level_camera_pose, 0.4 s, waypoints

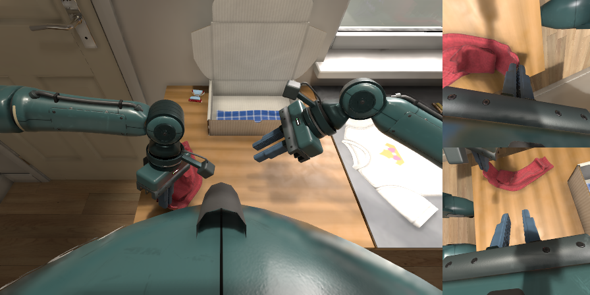R 85 386 282, -70 71 0, 1 1 100, 22. L -128 467 201, -16 95 -27, -48 -31 -82, 3. Base. Head 0 53. Camera 530, 0 80 60, 100 0 0
R521596321430571500501501600022 L468617300484595473452469418003 B500500500 E500500

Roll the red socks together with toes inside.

R521597321 L474616311471581449459442430005
